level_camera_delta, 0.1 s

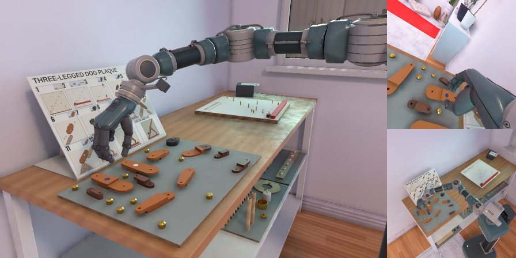R -188 278 660, 1 100 0, -69 0 -73, 26, tips 15 26 124, 23 68 125, 7 67 125, -10 40 66, -21 39 59. Base. Camera 368, 0 31 95, 100 0 0

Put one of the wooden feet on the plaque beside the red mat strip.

R473511458500496500501t500500500i500500500m500500500r500500500l500500500 B500500500
